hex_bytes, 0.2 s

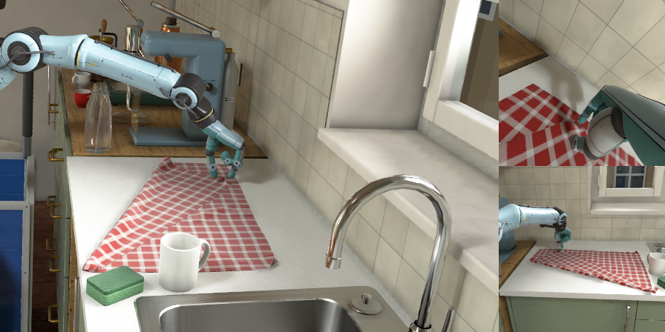R 4 675 1800, 0 100 0, 96 0 28, 15, tips 18 33 148, 18 79 150, 7 52 89, -12 48 79, -25 46 71. Camera 711, 4 34 94, 99 -11 0

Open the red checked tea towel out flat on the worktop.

8008098698098037EBDF5800800800800800800800800800800800800800800800
